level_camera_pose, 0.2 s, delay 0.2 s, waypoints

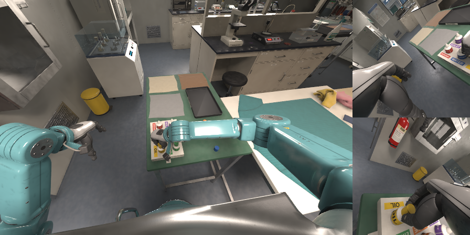R -79 536 271, 0 100 0, -82 0 58, 15, tips 14 30 124, 20 61 125, 4 59 125. L -298 405 216, 0 100 0, 14 0 -99, 96, tips 15 12 123, 21 -106 124, 4 -106 125. Base. Head -8 50. Camera 1425, 0 77 64, 100 0 0
R480634318500600500418500558015t500500500i500500500m500500500 L426601304500600500514500401096t500500500i500500500m500500500 B500500500 E500500

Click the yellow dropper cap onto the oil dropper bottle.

R480635318500600500419500558000t502514496i500490497m501496498 E499500
